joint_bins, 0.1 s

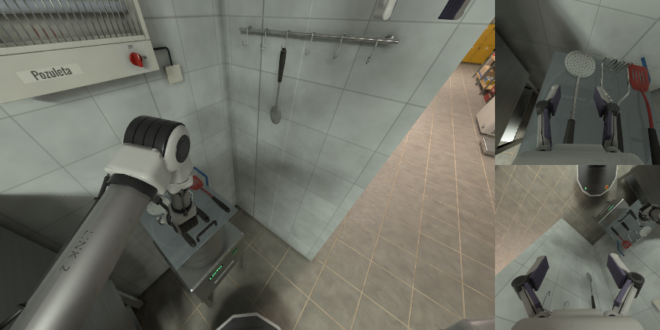R joints 168 4 54 -4 -113 -2, 457 -286 1614, 0 0 -100, 0 100 0, 96. L joints 113 -16 118 -124 -50 17, 548 303 993, 54 59 -60, 78 -62 10, 58. Torso joints 810. Camera 139 -7 1628, 73 -5 -68, -8 -100 0

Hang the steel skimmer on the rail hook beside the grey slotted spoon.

128 128 128 128 128 128 255 127 128 130 120 127 128 154 128
